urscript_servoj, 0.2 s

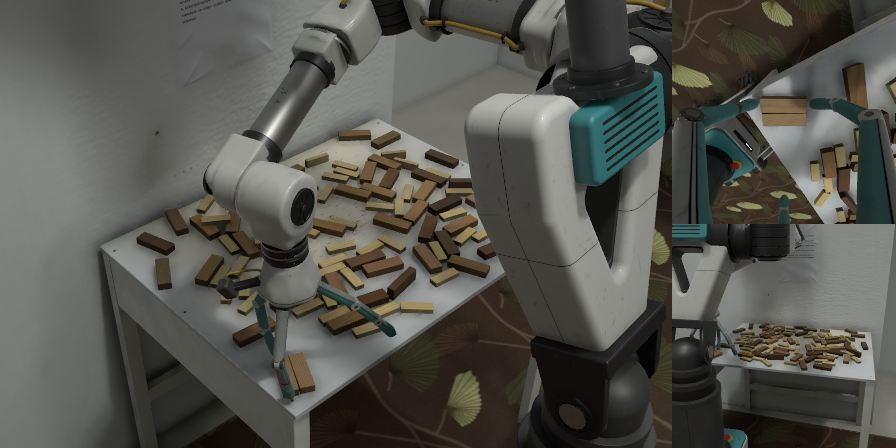R joints 108 2 -116 103 -92 67 -19, 391 100 23, -4 -6 -100, 50 -87 3, 145, tips 0 -50 199, 42 24 199, -119 69 177. Torso joints 141. Base. Camera -222 681 881, 55 -59 -59, -73 -69 1
servoj([1.8916, 0.0424, -2.0321, 1.7967, -1.6138, 1.1707, -0.3397])
rq_move(44)
set_thumb([0.000, -0.050, 0.199])
set_index([0.042, 0.024, 0.199])
set_middle([-0.119, 0.069, 0.177])
set_torso([0.141])
set_base([0.000, 0.000, 0.0000])

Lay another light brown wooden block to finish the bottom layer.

servoj([1.9506, 0.1335, -2.0113, 1.8776, -1.5891, 1.1911, -0.4194])
